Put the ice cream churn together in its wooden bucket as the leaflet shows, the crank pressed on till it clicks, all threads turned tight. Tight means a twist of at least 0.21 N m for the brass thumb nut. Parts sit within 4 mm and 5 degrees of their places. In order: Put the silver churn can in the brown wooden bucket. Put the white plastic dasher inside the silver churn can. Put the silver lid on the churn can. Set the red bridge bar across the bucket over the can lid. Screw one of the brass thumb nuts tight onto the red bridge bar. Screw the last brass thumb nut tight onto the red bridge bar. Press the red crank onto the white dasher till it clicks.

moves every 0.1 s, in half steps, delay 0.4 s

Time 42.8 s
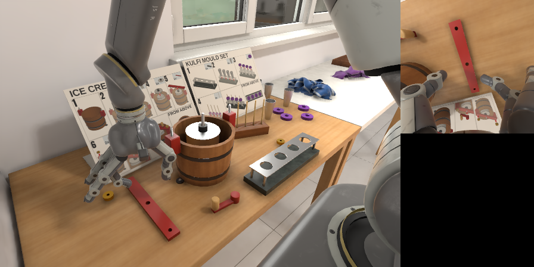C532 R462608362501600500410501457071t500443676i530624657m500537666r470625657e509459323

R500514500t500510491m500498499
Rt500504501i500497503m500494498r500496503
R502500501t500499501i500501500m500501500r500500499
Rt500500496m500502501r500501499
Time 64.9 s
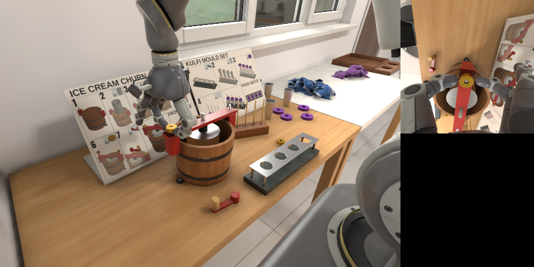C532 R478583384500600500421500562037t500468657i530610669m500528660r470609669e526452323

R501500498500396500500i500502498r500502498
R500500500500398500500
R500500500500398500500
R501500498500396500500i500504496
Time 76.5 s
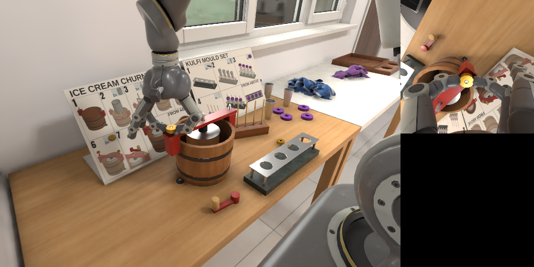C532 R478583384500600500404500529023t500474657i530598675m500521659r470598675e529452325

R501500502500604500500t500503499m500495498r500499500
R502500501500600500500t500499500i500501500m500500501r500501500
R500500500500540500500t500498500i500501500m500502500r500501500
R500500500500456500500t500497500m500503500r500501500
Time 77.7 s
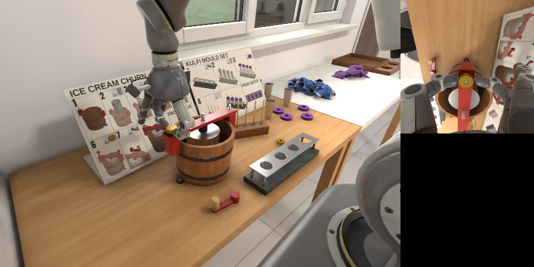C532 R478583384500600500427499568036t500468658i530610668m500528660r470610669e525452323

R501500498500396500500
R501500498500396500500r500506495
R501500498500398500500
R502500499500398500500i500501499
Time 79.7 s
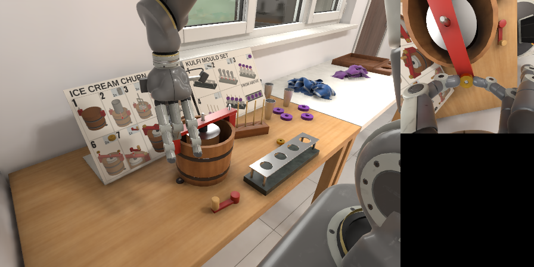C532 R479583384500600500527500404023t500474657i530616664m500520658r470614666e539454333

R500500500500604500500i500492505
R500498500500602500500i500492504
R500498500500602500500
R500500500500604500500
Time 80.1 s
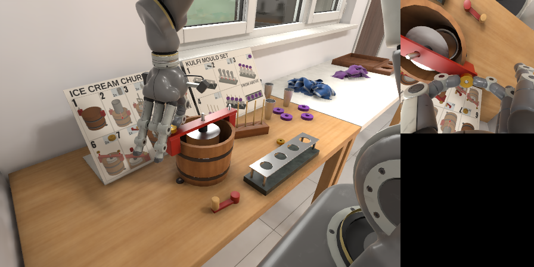C532 R479583384500600500451500413023t500474657i530607670m500521659r470605672e535453330

R500500500500604500500t500511495i500496501
R500498500500604500500
R500498500500602500500
R500500500500602500500
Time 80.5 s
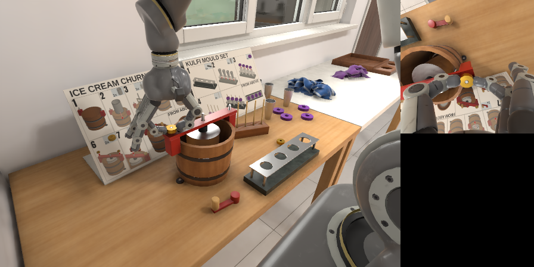C532 R479583384500600500403500474023t500475657i530598675m500521659r470605672e531452327

R502500501502604501500
R502498501502604501500
R502498501500602500500t500508497m500487495r500502499
R502500501500602500500t500503499m500495498r500501500
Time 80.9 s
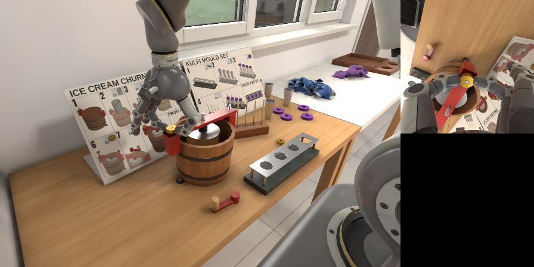C532 R479583384500600500414500551023t500475657i530594676m500521659r470606672e527452324

R502500501500594500500t500499500m500500499
R500500500500524500500t500498500m500502500
R500500500500442500500t500497500m500502500
R500500500500404500500t500496500m500503500
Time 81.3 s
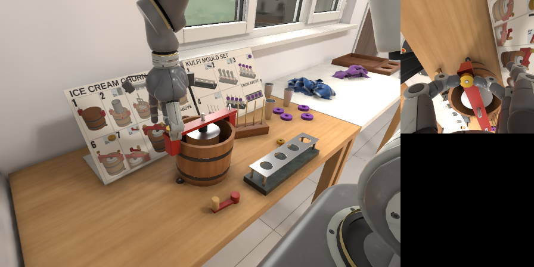C532 R479583384500600500476500597023t500475657i530594676m500521659r470606671e523452321

R498500499500396500500t500495500i500514493m500505500r500509494
R498500499500396500500t500497500i500517491m500505500r500507495
R500500500500396500500t500499500i500521488m500503500r500513490
R501500498500396500500i500515490r500508494
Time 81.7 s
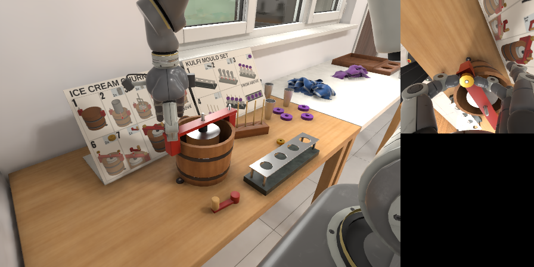C532 R479583384500600500474500597029t500472658i530594676m500524660r470605672e523452321

R501500498500396500500i500512491r500508494
R500498500500398500500i500508493
R500500500500398500500i500506495r500505496
R501500498500396500500r500505495
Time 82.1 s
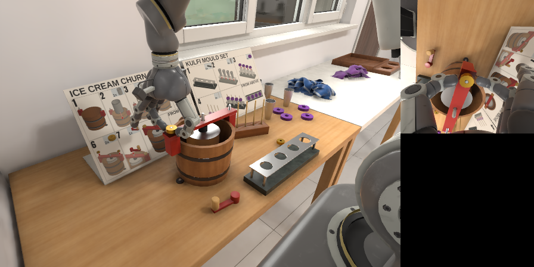C532 R479583384500600500413500549036t500469657i530613666m500529660r470612668e526452324

R501500498500396500500r500505495
R500500500501398498500r500505496
R502500501501398498500r500503497
R501500498500398500500
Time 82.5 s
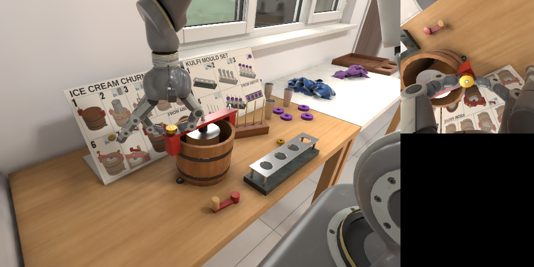C532 R479583384500600500404500472036t500469657i530624658m500529660r470619662e530452326

R502500499500398500500r500505496
R502500501500396500500t500505500m500495500r500507494e525506520
R500500500500396500500
R502500501500406500500
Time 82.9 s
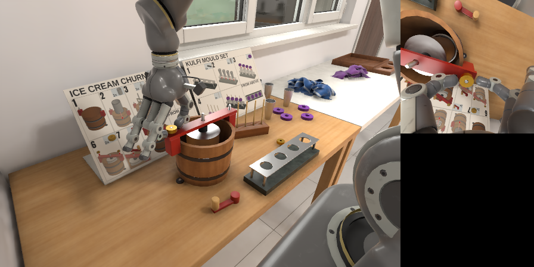C532 R479583384500600500453500412036t500469657i530625657m500529660r470619662e534453329

R500500500500442500500t500498500m500496500
R498500499500480500500t500499500m500499500
Rt500503498i500495504m500493497r500497502
Rt500509496i500493506m500487493r500494505
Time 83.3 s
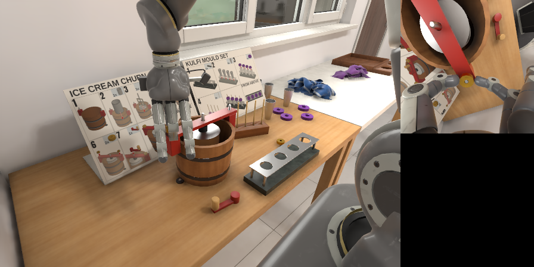C532 R479583384500600500530500404029t500472657i530625657m500525660r470624658e539454333

R502500501500508500500t500511495i500493506m500483491r500492506
R500500500500546500500i500492506m500485492r500492506
R500498500500584500500t500511496i500492506m500483493r500492506
R500498500500600500500i500492506r500492505
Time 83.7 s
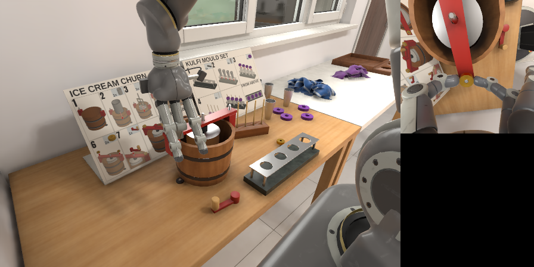C532 R479583384500600500546500411026t500472657i530622659m500522659r470623659e540454334

R500498500500604500500t500512496i500492505r500492505
R498500501500604500500i500492505r500492505
R498500501500604500500t500511496i500492505r500492505
R500498500500602500500t500510496i500492505m500484493r500492505
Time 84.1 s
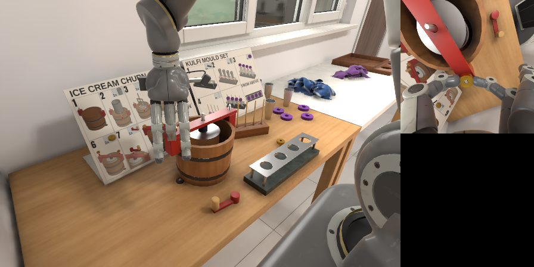C532 R479584384500600500504500400023t500474657i530613666m500520659r470613666e538454332

R499500502500602500500i500493504m500485493r500491504
R499500502500604500500t500509496i500496502r500493503
R499500502500604500500m500486493r500495502
R499500502500604500500t500508497i500498500m500487494
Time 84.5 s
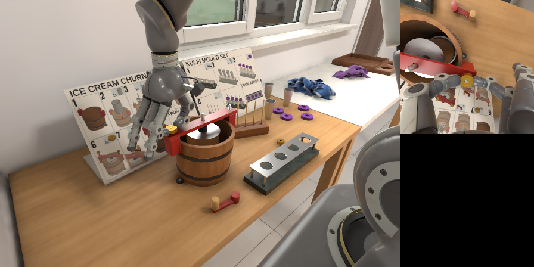C532 R479583384500600500431500427023t500475657i530604672m500521659r470604672e534453329

R499500502500604500500
R499500502500602500500i500497501r500499501
R501500502500602500500
R501500502500604500500
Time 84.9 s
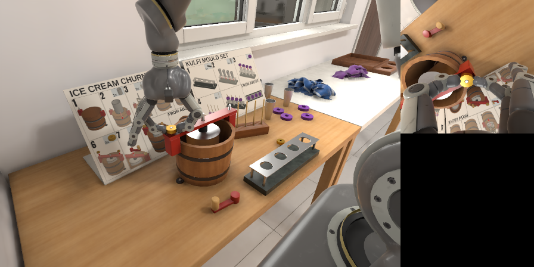C532 R479583384500600500400500498023t500474657i530598675m500521659r470596675e530453327

R502500501500604500500
R502500501500602500500t500505497m500491496
R502500501500602500500t500501499m500498499
R502500501500584500500t500499500m500501500
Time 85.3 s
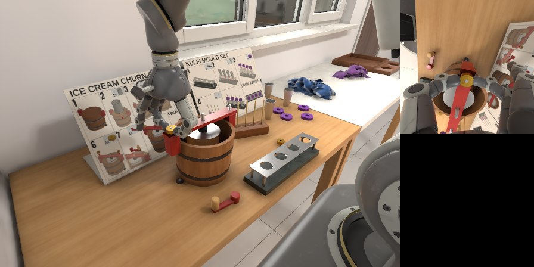C532 R479583384500600500428500570023t500474658i530595676m500521660r470595676e526452324

R500500500500508500500t500498500m500502500
R500500500500432500500t500497500m500503500
R500500500500400500500t500495500i500504498m500506500r500504498
R498500499500394500500t500495500i500516491m500506500r500516491
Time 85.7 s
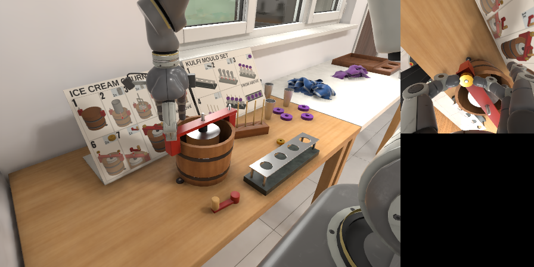C532 R479583384500600500498500600025t500473658i530595676m500521660r470595676e523452321

R498500499500396500500t500498500i500517491m500504500r500519489
R498500499500396500500i500516490r500519488
R500500500500396500500t500501500i500514490r500514490
R499500498500396500500i500512491r500511491
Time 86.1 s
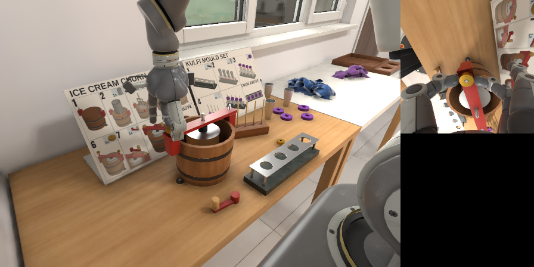C532 R479583384500600500452500588033t500470658i530597675m500526660r470597676e524452322

R499500498500398500500i500509493r500507494
R501500498500398500500
R501500498500398500500r500502498
R501500498500396500500i500501499
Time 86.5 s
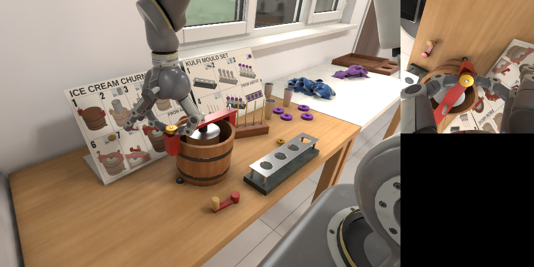C532 R479583384500600500404500526037t500468657i530618663m500529660r470618662e528452325

R500500500500396500500
R502500501500398500500i500502498
R502500499500398500500
R502500499500398500500
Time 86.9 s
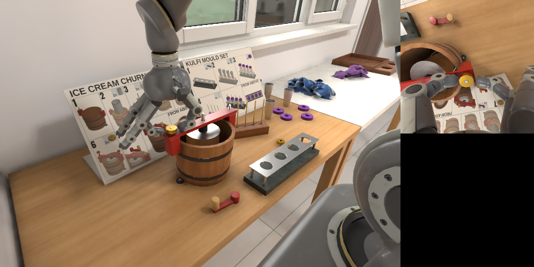C532 R478583384500600500413500450036t500469658i530623658m500529660r470624657e531452327

R502500501501398498500t500505500i500502498m500495500
R502500501501398498500
R500500500500410500500m500495500
R500500500499450502500t500500501m500495500
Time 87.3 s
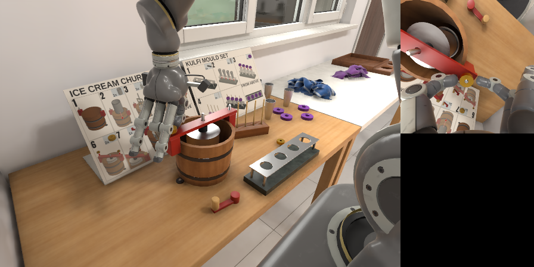C532 R479583384500600500475500403036t500469658i530623659m500529660r470624657e535453330

R501500498500484500500t500500499i500502498m500497498r500499501
Rt500505497i500499501m500491495r500497503
Rt500510495i500495504m500485492r500494505
R500498500500514500500t500511495i500492506m500485493r500492506
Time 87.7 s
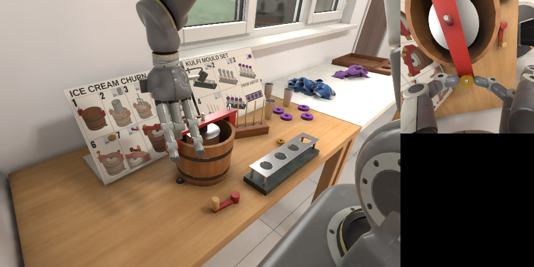C532 R479583384500600500543500410028t500473658i530622659m500524660r470624657e539454333

R498498499500552500500t500512495i500491507m500484493r500492506
R498498499500584500500t500512495i500492506m500484493r500492506
R498498499500598500500t500512495i500492505r500492505
R498498499500600500500i500495503m500483492r500492505
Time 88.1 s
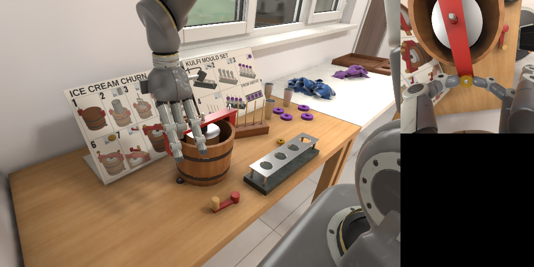C532 R479584384500600500545500411024t500473657i530619662m500520658r470620660e540454334

R498498499500598500500i500496503r500492505
R498498499500598500500i500494503r500493504
R498498501502598501500t500511495i500495503m500484493r500493504
R498498501502598501500t500507497i500500499m500489496r500497502
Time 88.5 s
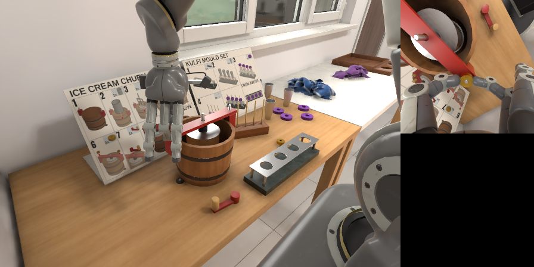C532 R479584384500600500483500401023t500474657i530608670m500520659r470610667e537453331

R498498501500598500500t500502499i500506497m500497499r500502499
R498498501500574500500t500499500i500511493m500501500r500505497
R500498500500498500500t500498499i500505497m500502499
R501500498500430500500t500497499i500503498m500503499
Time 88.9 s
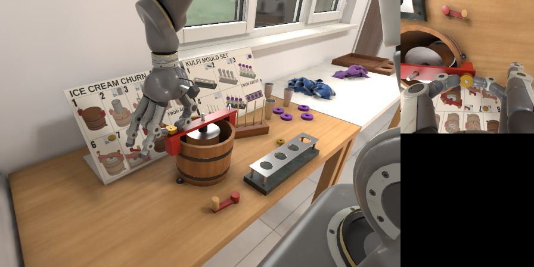C532 R479583384500600500420500440023t500474658i530599676m500520659r470602672e533453328

R502500501500404500500t500496500i500503498m500506500r500503498
R502500501500400500500t500496500i500508494r500509494
R501500498501400498500t500498500i500509493m500504501r500513491
R502502499501402498500t500501500i500510492r500513491
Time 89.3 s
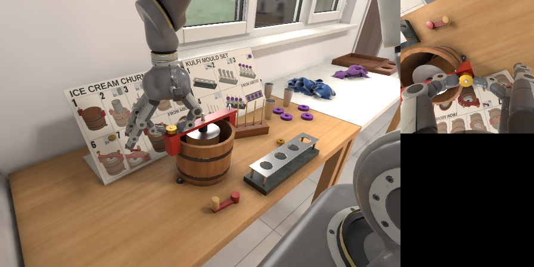C532 R478583384500600500408500461027t500471658i530607671m500522659r470606670e531452327

R502500501500402500500t500501500i500511491r500510493
R502500501500402500500t500502500m500499500r500505497
R502500501500402500500r500503498
R502500501500414500500r500501499
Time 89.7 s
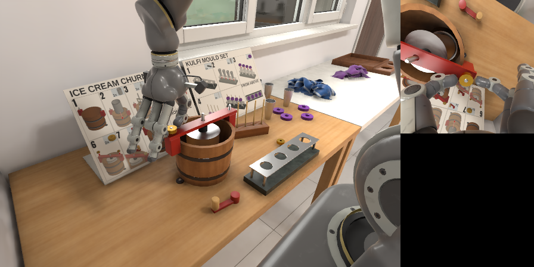C532 R478583384500600500461500408036t500468657i530614666m500527660r470616663e534453329

R502500501500452500500i500501499
Ri500501499
Rr500503497
hold
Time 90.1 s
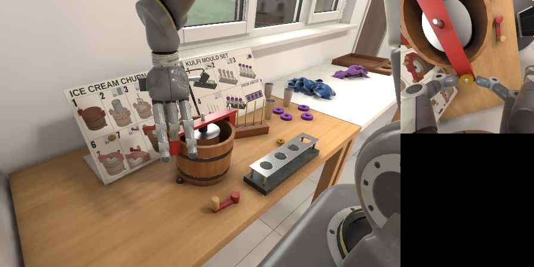C532 R479583384500600500533500406034t500470657i530623658m500527660r470624657e538454333

R500500500500502500500
R500500500500510500500
R499500502500514500500
R499498502500510500500
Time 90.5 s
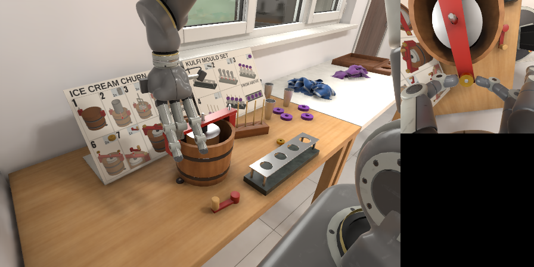C532 R479583384500600500545500411034t500470657i530624657m500527660r470622659e540454333

hold
R500500500
Rt500505500m500495500r500502498
hold
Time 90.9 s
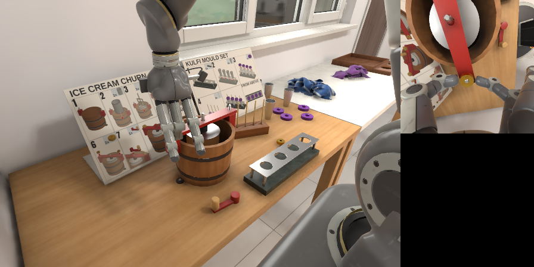C532 R479583384500600500539500408033t500470657i530624657m500527660r470622659e539454333

hold
Rt500500501m500500501
Rt500504498i500498502m500490496r500502498
Rt500513493i500493506m500476487r500499501
Rt500521487m500466476r500495504
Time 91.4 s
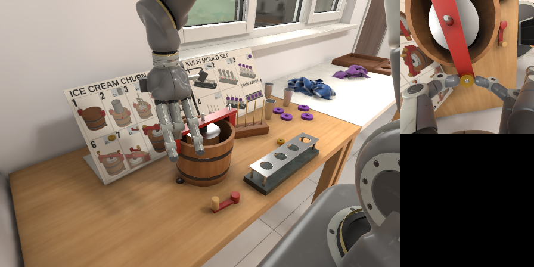C532 R479583384500600500538500408028t500473658i530624657m500524660r470622660e539454333

Rt500519489i500492506m500470480r500493506
R500498500500512500500t500520489i500492506m500469479r500492506
R500496500500554500500t500520489i500492506m500468479r500493505
R498498499500590500500i500492505r500495504
R498498499500604500500t500520488i500492505
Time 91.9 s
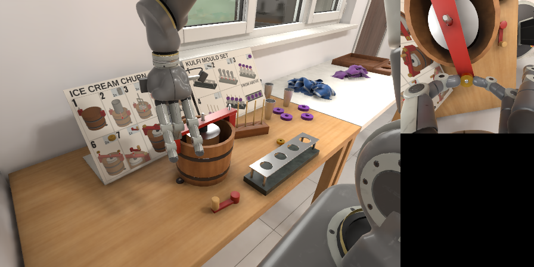C532 R479583384500600500538500408022t500475657i530619661m500520659r470619662e539454333

R498496499500606500500i500492505
R498498499500606500500i500492505
R498498501500606500500i500492504r500499500
R498496501500606500500
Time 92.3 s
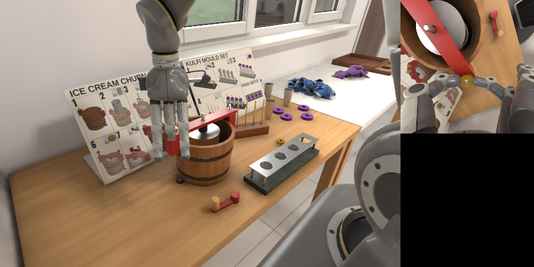C532 R479584384500600500502500400022t500475657i530610668m500520659r470608670e537454332

R499496502500606500500r500497502
R499498502500606500500i500496501r500494503
R499498502500604500500
R499496502500596500500r500497502
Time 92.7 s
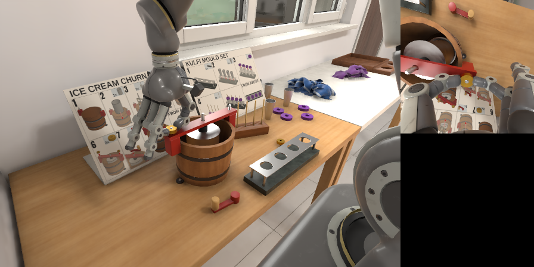C532 R479584384500600500428500430022t500476656i530601674m500520659r470608670e533453329

R499496502500588500500r500496502
R499498502500576500500
R500498500501566498500r500499500
R498498499501556498500r500499500
